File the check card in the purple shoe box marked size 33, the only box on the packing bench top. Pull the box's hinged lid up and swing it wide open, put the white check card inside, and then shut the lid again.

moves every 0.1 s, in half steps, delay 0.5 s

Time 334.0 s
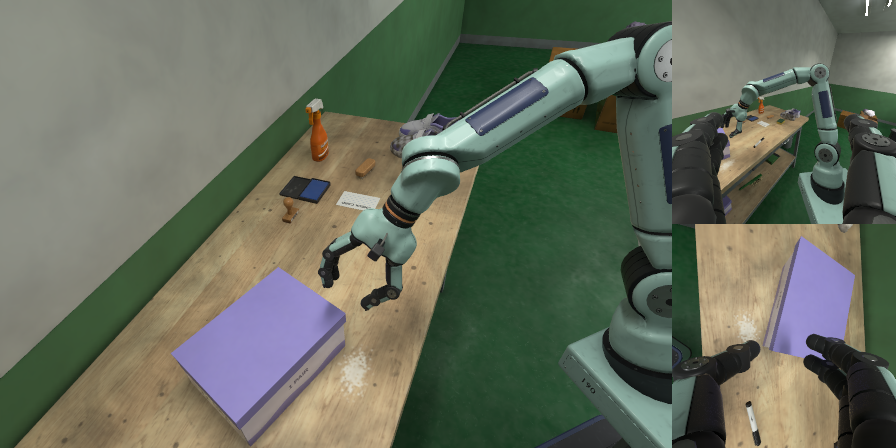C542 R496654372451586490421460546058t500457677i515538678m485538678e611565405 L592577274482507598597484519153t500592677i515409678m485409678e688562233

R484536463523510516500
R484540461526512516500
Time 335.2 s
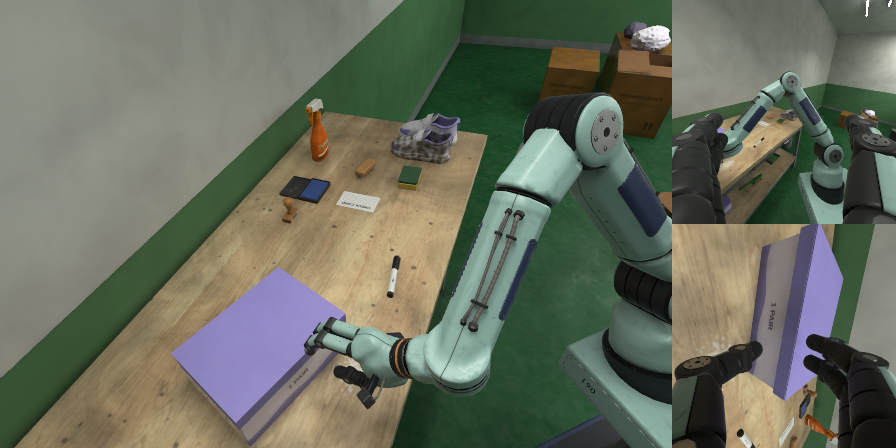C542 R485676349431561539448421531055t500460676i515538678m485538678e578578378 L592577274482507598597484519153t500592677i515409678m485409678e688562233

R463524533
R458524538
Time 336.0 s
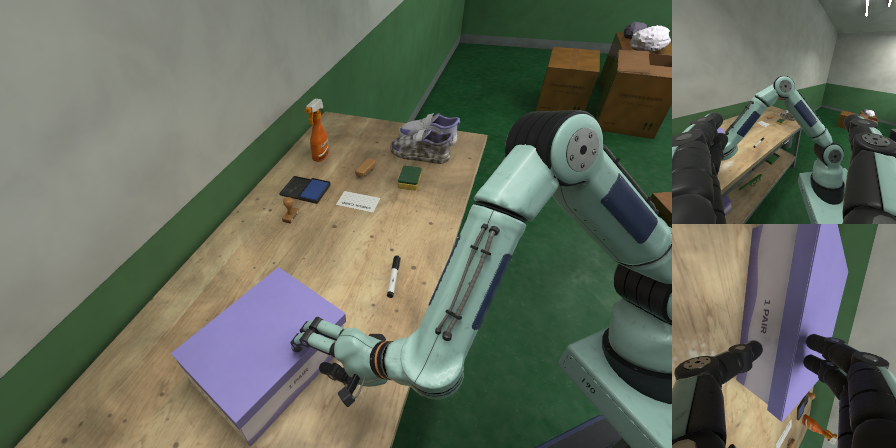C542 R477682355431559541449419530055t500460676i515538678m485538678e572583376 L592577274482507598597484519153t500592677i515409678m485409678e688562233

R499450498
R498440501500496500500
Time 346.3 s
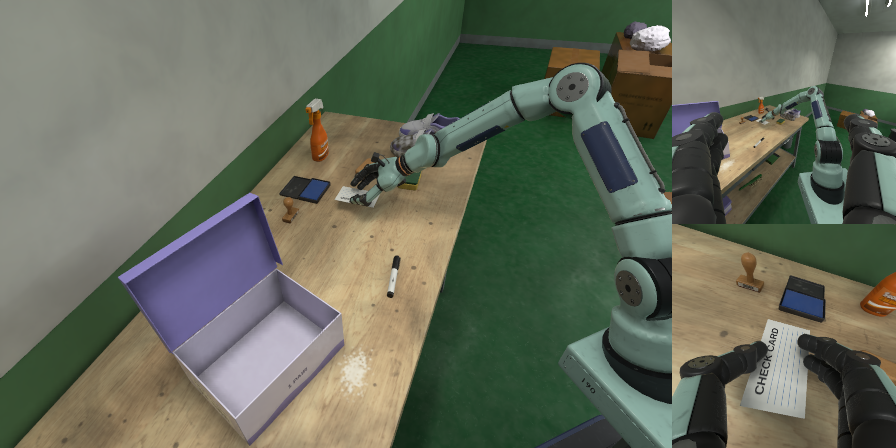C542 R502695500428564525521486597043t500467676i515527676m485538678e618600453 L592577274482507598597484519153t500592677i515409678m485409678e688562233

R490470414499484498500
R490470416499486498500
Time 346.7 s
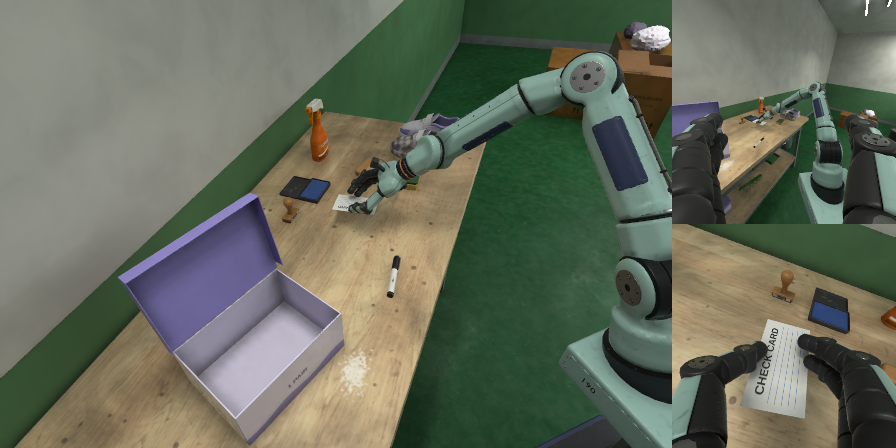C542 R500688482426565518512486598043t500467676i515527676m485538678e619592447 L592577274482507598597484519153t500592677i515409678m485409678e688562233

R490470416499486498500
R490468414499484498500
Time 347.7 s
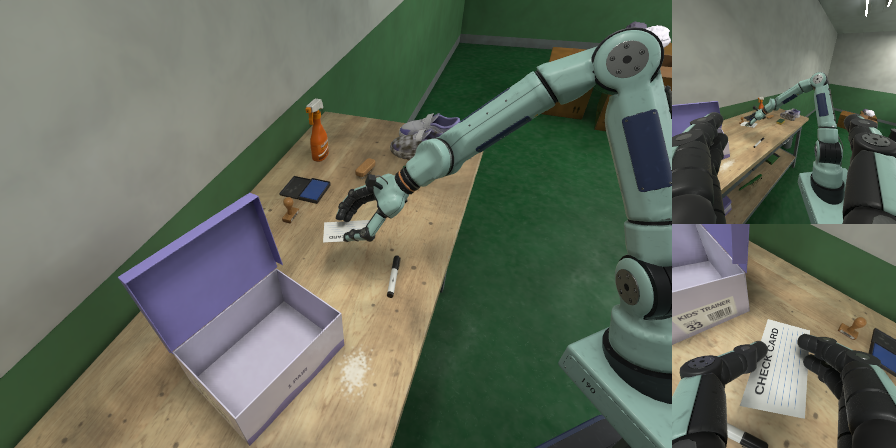C542 R495672436426567499486486598043t500467676i515527676m485538678e619575429 L592577274482507598597484519153t500592677i515409678m485409678e688562233

R471488441500490500500e479502493
R472490447500492500500e478504495
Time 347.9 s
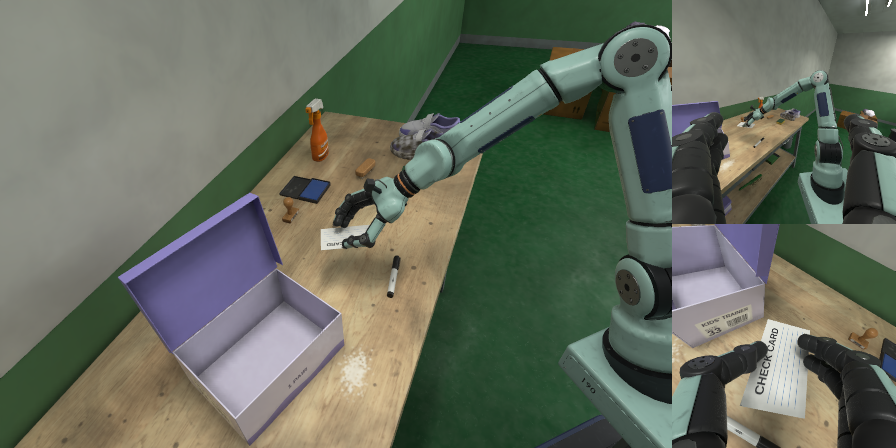C542 R494669427426568495481486597043t500467676i515527676m485538678e619573425 L592577274482507598597484519153t500592677i515409678m485409678e688562233

R469492450500492500500e473506495
R468496453499494498500e471510496
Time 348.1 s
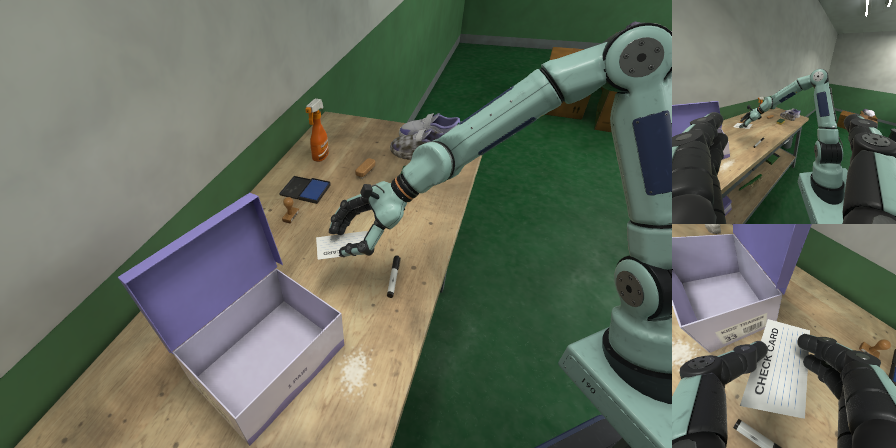C542 R491666418427568491476486596043t500467676i515527676m485538678e617571421 L592577274482507598597484519153t500592677i515409678m485409678e688562233

R467496454500494500500e470510499
R461498452500494500500e463514502
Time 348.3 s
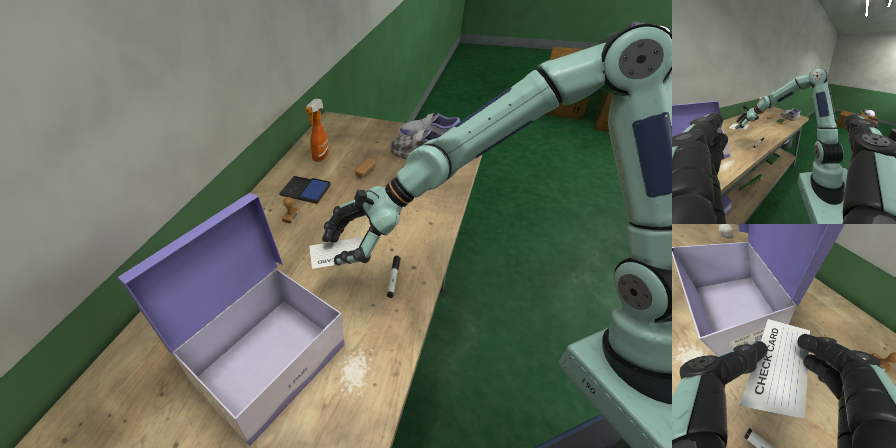C542 R488665411428568488472487595043t500467676i515527676m485538678e615570419 L592577274482507598597484519153t500592677i515409678m485409678e688562233

R453500449500494500500e454520502
R445504446500494500500e447524497
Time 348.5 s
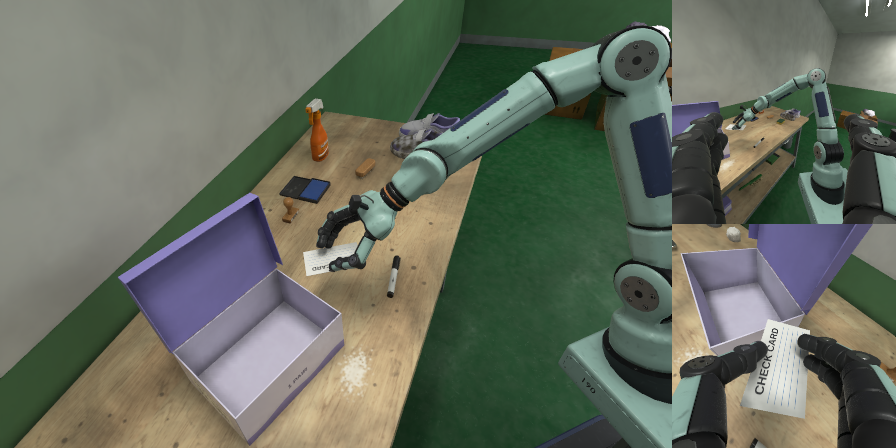C542 R485664405428568486469487594043t500467676i515527676m485538678e612571418 L592577274482507598597484519153t500592677i515409678m485409678e688562233

R438504445500494500500e440526491
R435504445500494500500e437530488
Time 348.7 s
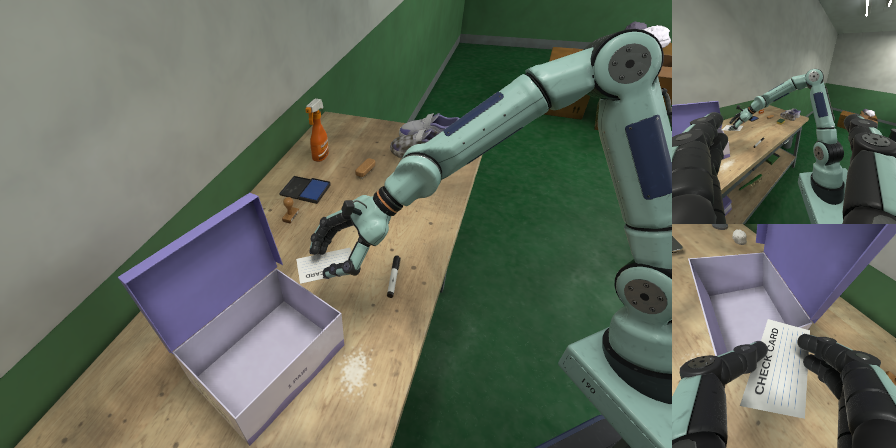C542 R482663400429569484467487593043t500467676i515527676m485538678e609572418 L592577274482507598597484519153t500592677i515409678m485409678e688562233

R433508444500494500500
R431508444500494500500
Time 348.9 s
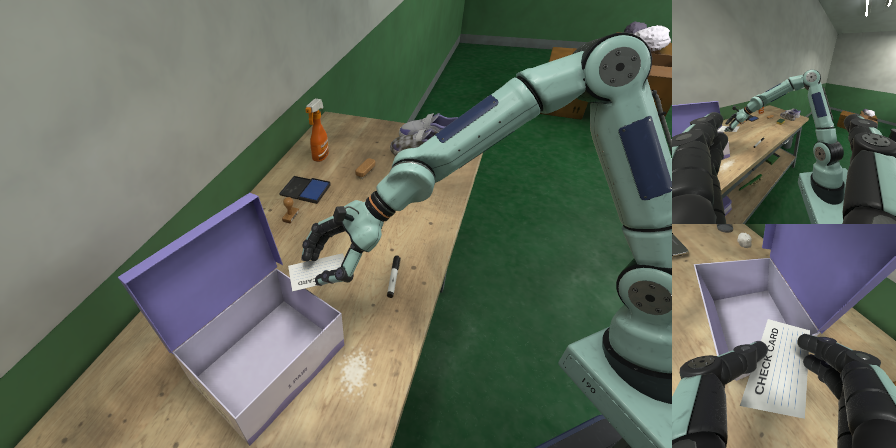C542 R478663395430569483465487593043t500467676i515527676m485538678e606573418 L592576274482507598597484519153t500592677i515409678m485409678e688561233

R435506447500494500500
R442504454500494500500
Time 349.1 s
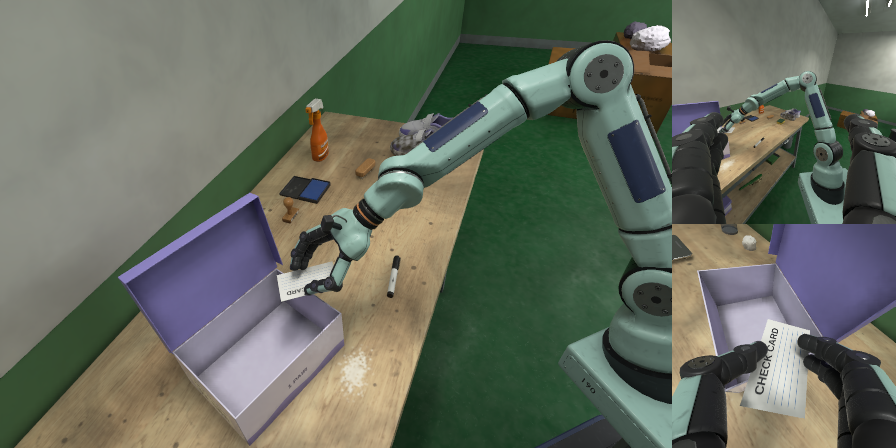C542 R471664389430569481462487592043t500467676i515527676m485538678e600576418 L592577274482507598597484519153t500592677i515409678m485409678e688562233

R458504465
R473502475501498502500
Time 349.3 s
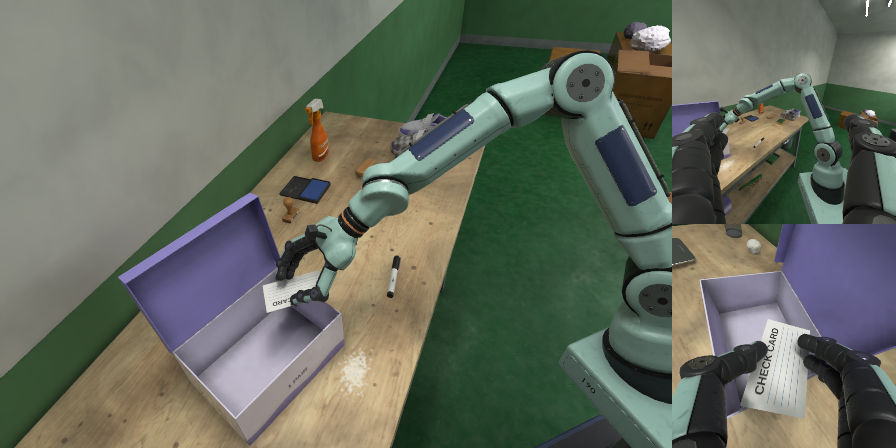C542 R464664383431569479460487591043t500467676i515527676m485538678e593579417 L592577274482507598597484519153t500592677i515409678m485409678e688562233

R488500488
hold
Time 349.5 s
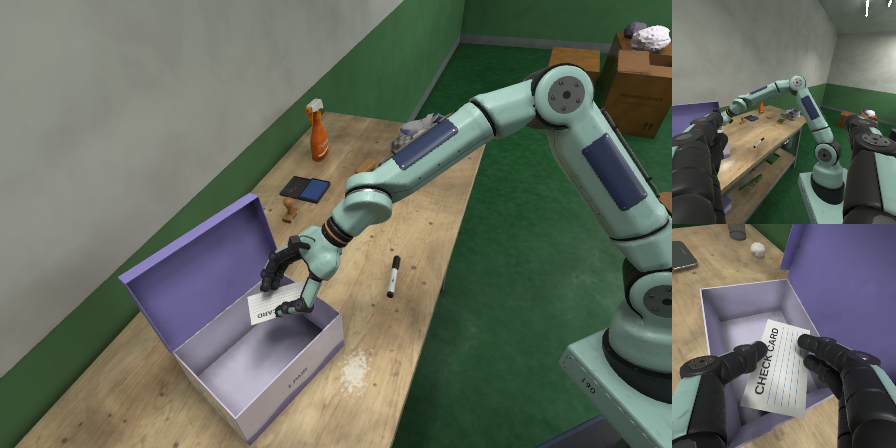C542 R457665377432569477458488590043t500467676i515527676m485538678e586583415 L592577274482507598597484519153t500592677i515409678m485409678e688562233

hold
hold
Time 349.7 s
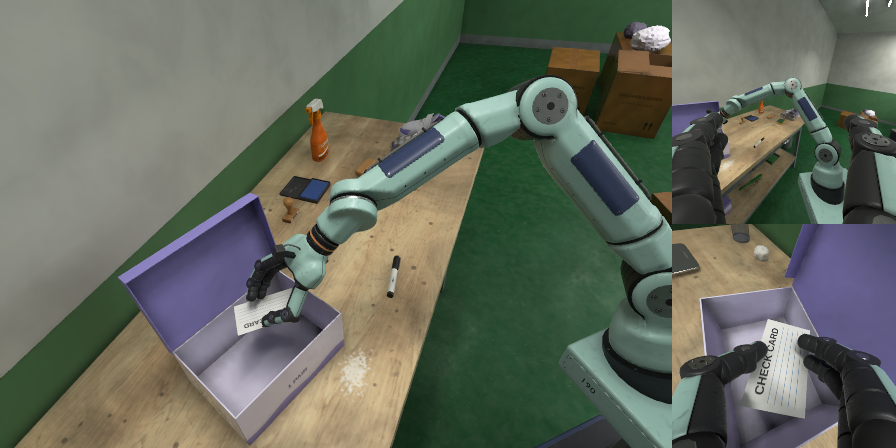C542 R451666372433570476456488589043t500467676i515527676m485538678e580587413 L592577274482507598597484519153t500592677i515409678m485409678e688562233

R497514499
R495532498
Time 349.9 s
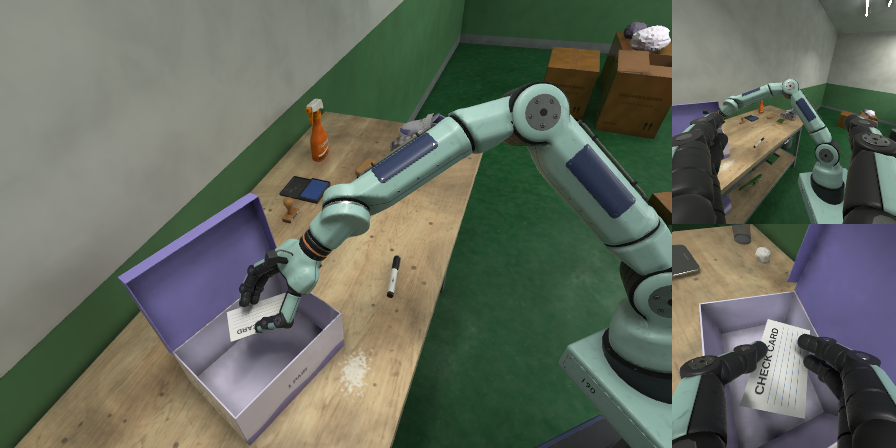C542 R449666370432570476455487589043t500467676i515527676m485538678e577589412 L592577274482507598597484519153t500592677i515409678m485409678e688562233

R489556496
R487572495
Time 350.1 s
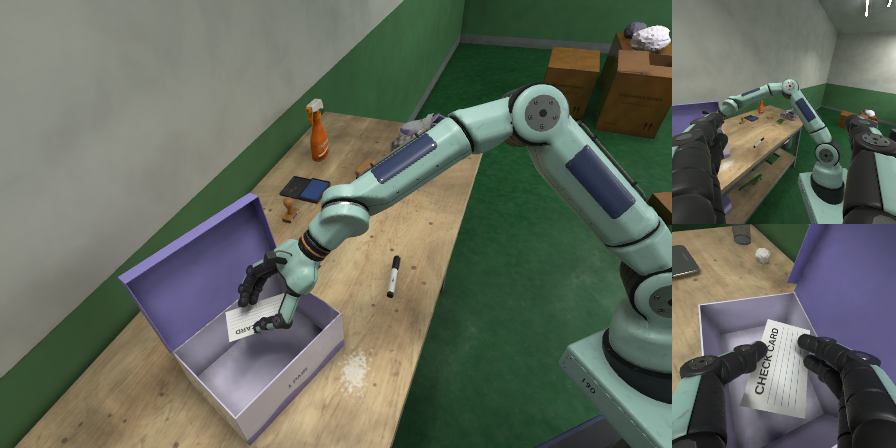C542 R449666370432569476456487589043t500467676i515527676m485538678e576589411 L592577274482507598597484519153t500592677i515409678m485409678e688562233

R485580496
R484584494
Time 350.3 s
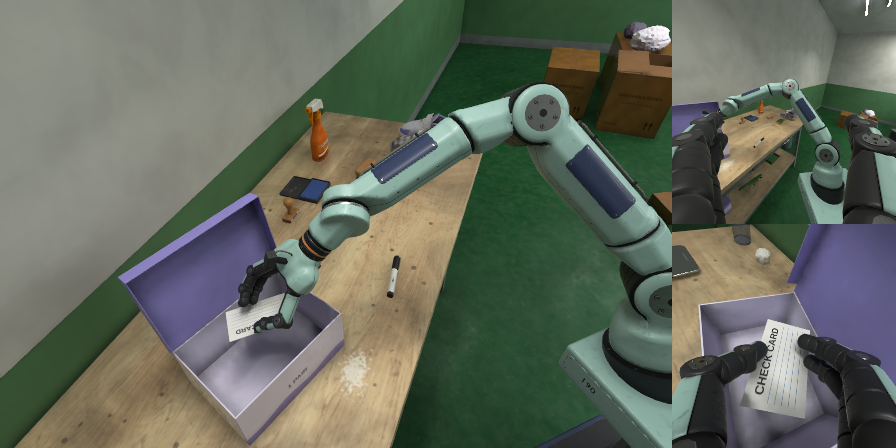C542 R449666370432569476456487589043t500467676i515527676m485538678e576589411 L592577274482507598597484519153t500592677i515409678m485409678e688562233

R484584494
R486580494
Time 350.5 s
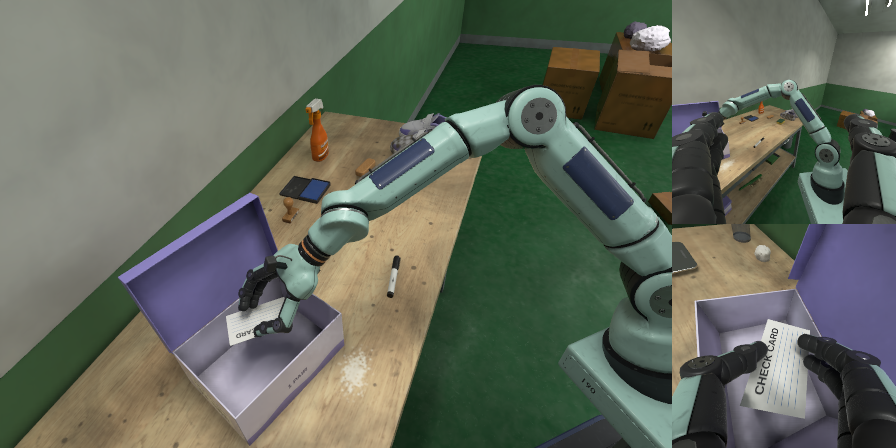C542 R448671370432569476456487589043t500467676i515527676m485538678e575590411 L592577274482507598597484519153t500592677i515409678m485409678e688562233

R488566497
R492550497
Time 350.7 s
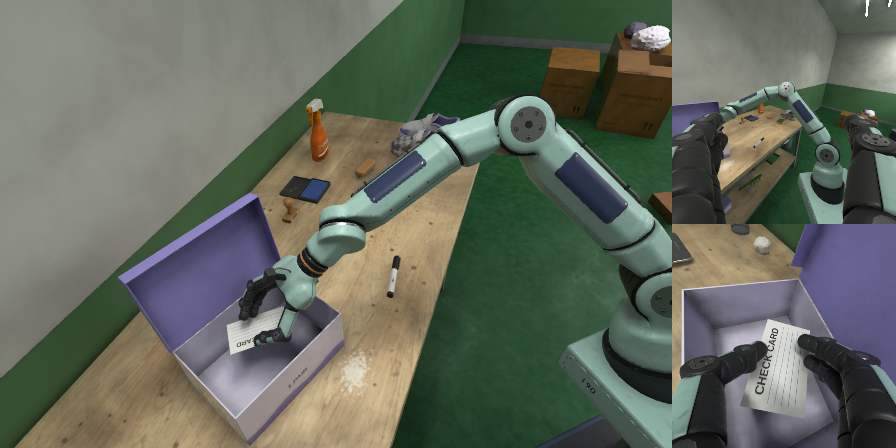C542 R446679369432570476455487589043t500467676i515527676m485538678e572593410 L592577274482507598597484519153t500592677i515409678m485409678e688562233

R495536498
R495526498
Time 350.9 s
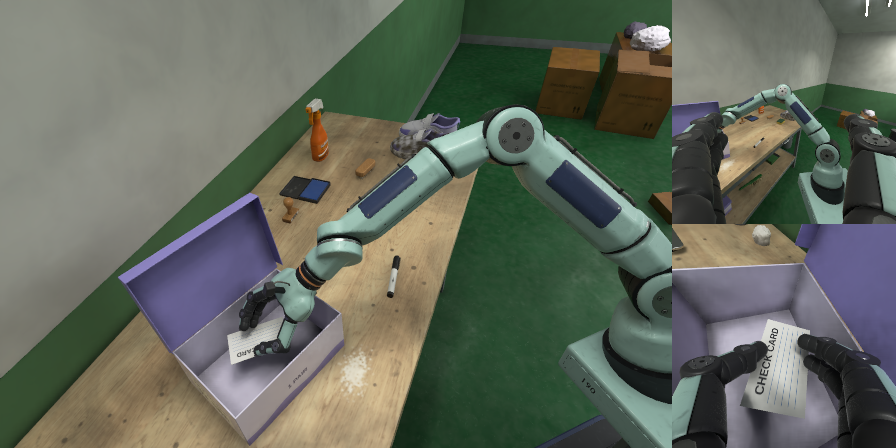C542 R445688369432570476455487589043t500467676i515527676m485538678e568597409 L592577274482507598597484519153t500592677i515409678m485409678e688562233

R497514499t500502499i500504501m500494498
Rt500493501i500513502m500502500
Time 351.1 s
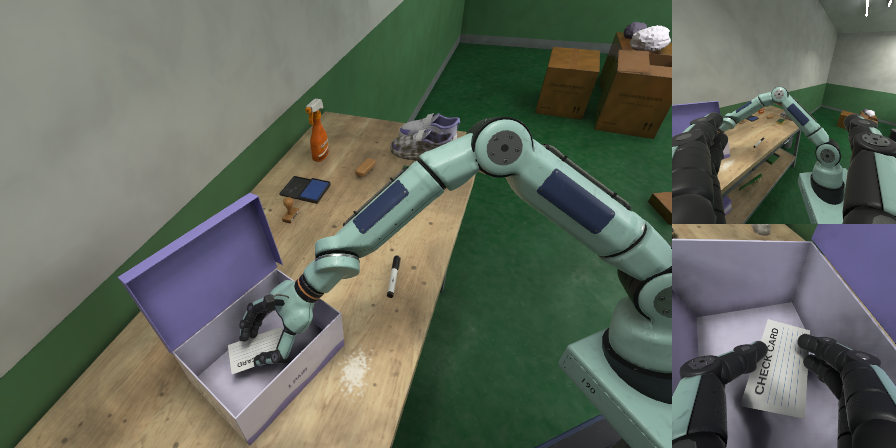C542 R443696368432570476455487589043t500467676i515527676m485538678e564601407 L592577274482507598597484519153t500592677i515409678m485409678e688562233

Rt500487501i500518502m500507500
R500500500t500487501m500509500
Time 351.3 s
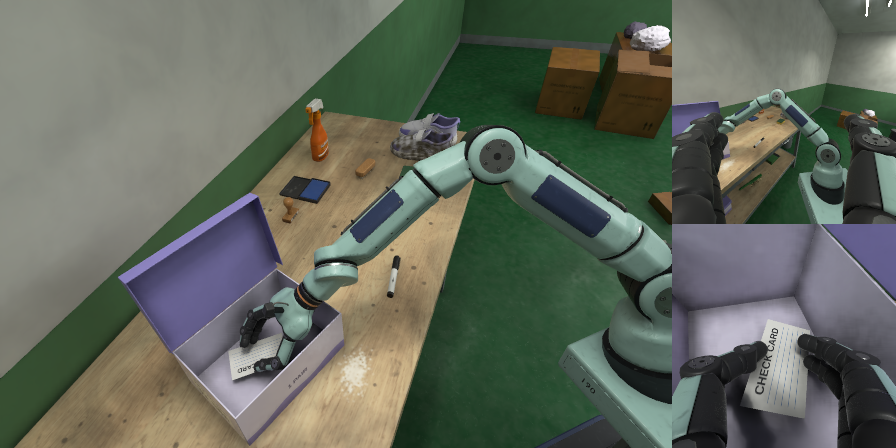C542 R442701368432569476455487589043t500467676i515527676m485538678e561604406 L592577274482507598597484519153t500592677i515409678m485409678e688562233

Ri500508500m500506500
hold
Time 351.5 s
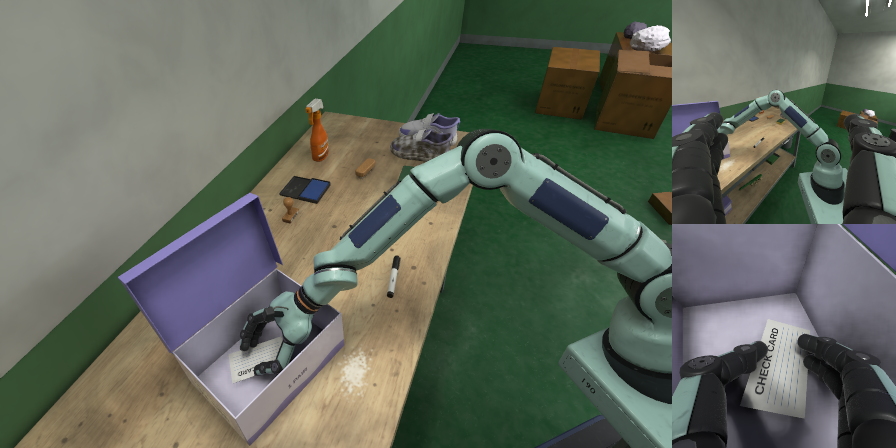C542 R442703368432569476455487589043t500467676i515527676m485538678e560605405 L592577274482507598597484519153t500592677i515409678m485409678e688562233

Rt500497500
hold
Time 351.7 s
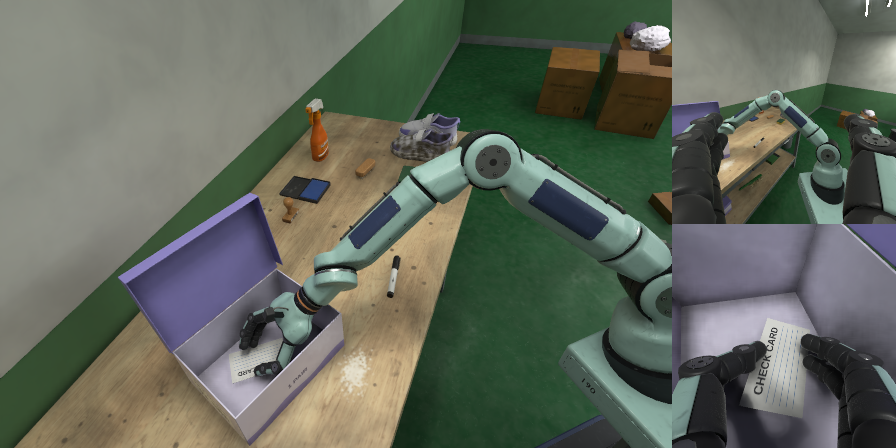C542 R442704368432569476456487589050t500463676i515534678m485538678e560605405 L592577274482507598597484519153t500592677i515409678m485409678e688562233

hold
R503482501502500499500
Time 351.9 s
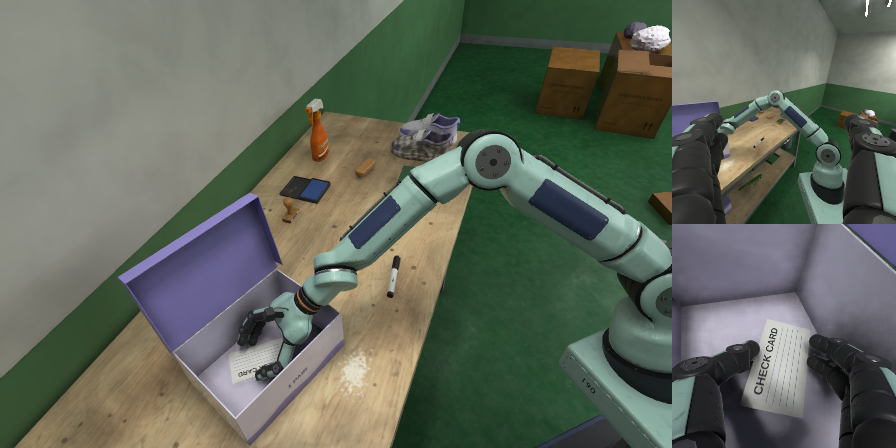C542 R442704368432569476456487589066t500455676i515543678m485544678e560605405 L592577274482507598597484519153t500592677i515409678m485409678e688562233

R507460501
R512428503504498500500t500500501e530464517
R519408507506498499500t500501500
R520392508509498500500
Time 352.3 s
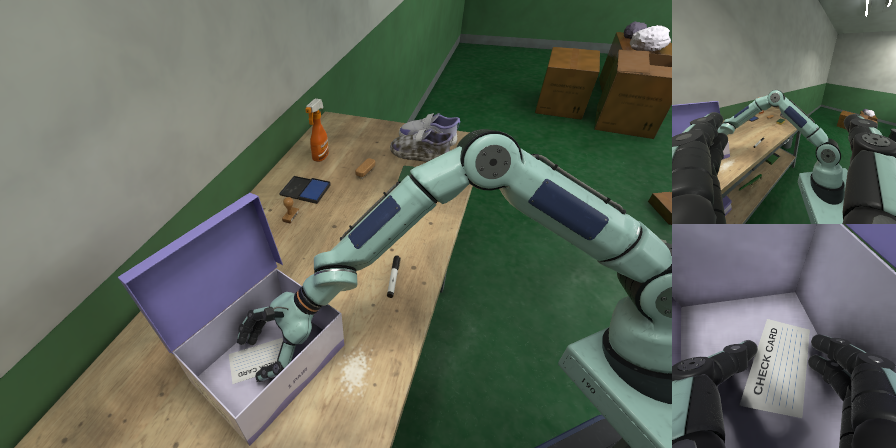C542 R442704368432569476456487589070t500453676i515545678m485545678e560605405 L592577274482507598597484519153t500592677i515409678m485409678e688562233

R519392507511496499500t500502500i500498500m500498500
R519390507517494498500t500501500i500499500m500499500
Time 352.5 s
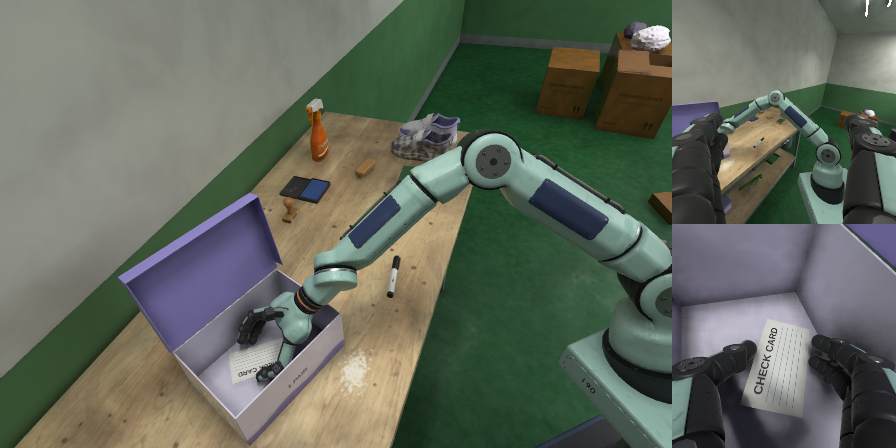C542 R442703368432570476456487589071t500452676i515545678m485545678e560605405 L592577274482507598597484519153t500592677i515409678m485409678e688562233

R518390509525492497500t500504500i500497500m500497500
R516394510531492496500t500501500i500499500m500499500
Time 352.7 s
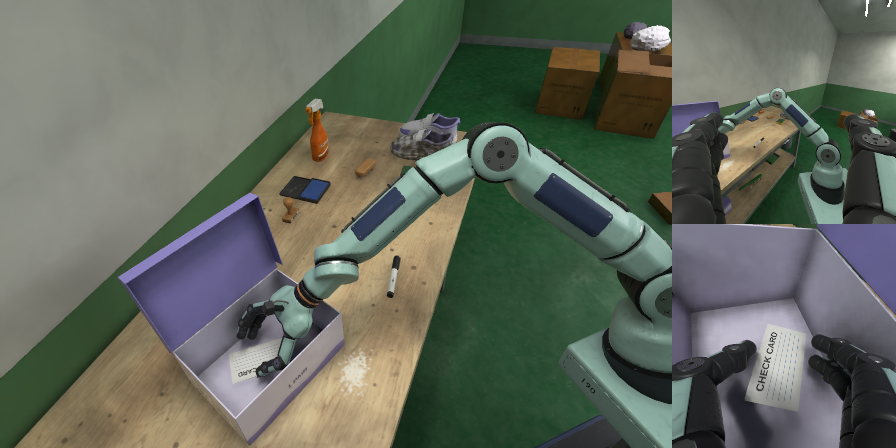C542 R443696368432570477455486588071t500452677i515545678m485545678e563601406 L592577274482507598597484519153t500592677i515409678m485409678e688562233

R513402509536490496500t500503500i500498500m500498500e525466474
R513408509539490497500t500501500i500499500m500499500e520474473
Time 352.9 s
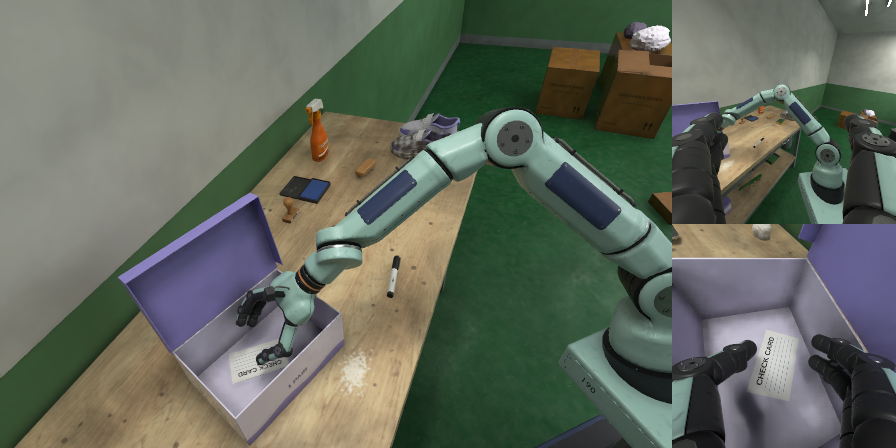C542 R445685369432570479455483588070t500453677i515545678m485545678e568595407 L592577274482507598597484519153t500592677i515409678m485409678e688561233

R512410512539490497500e517476472
R512410512539490497500
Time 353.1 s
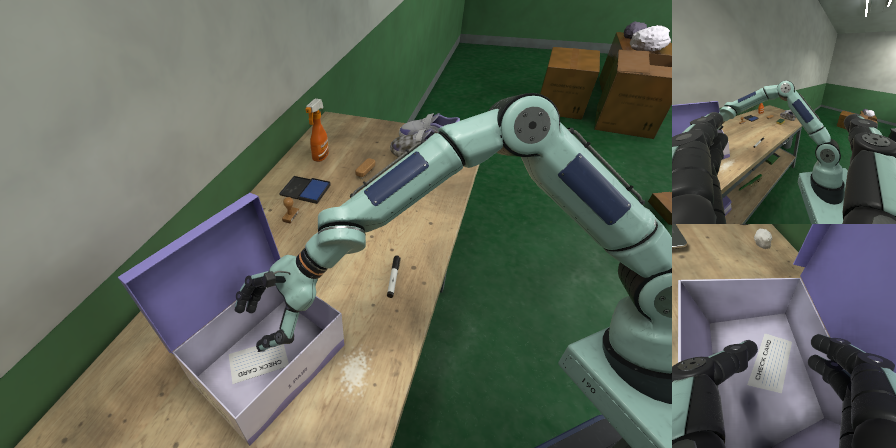C542 R447673370433572481453478586068t500453677i515545678m485544678e573590407 L592577274482507598597484519153t500592677i515409678m485409678e688561233

R511410510539490497500
R506418513539490497500
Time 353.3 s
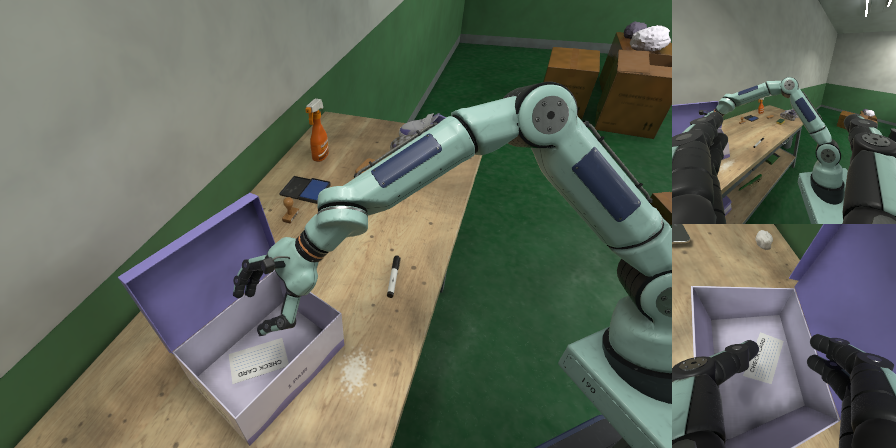C542 R449662372434574487450470581066t500455677i515543678m485543678e577585404 L592577274482507598597484519153t500592677i515409678m485409678e688561233

R497428521539490499500
R484448532541490498500
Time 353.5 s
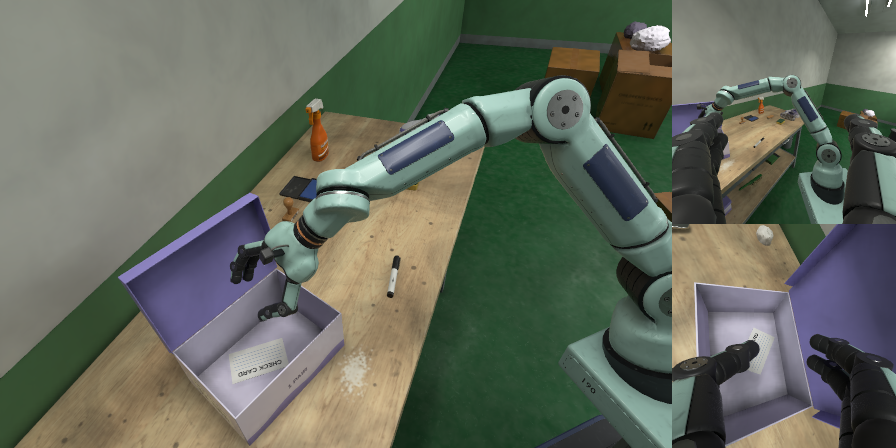C542 R451652373435576495447460574064t500456677i515543678m485543678e579582402 L592577274482507598597484519153t500592677i515409678m485409678e688562233

R471466541539492497500
R459482544532492498500
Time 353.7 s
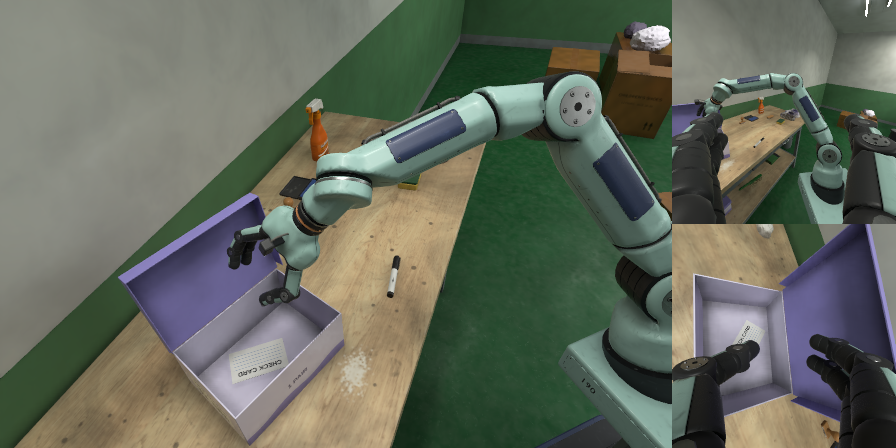C542 R452643374436577502443450566064t500456677i515543678m485543678e581579399 L592577274482507598597484519153t500592677i515409678m485409678e688562233

R454494547524494499500
R446504553515498499500
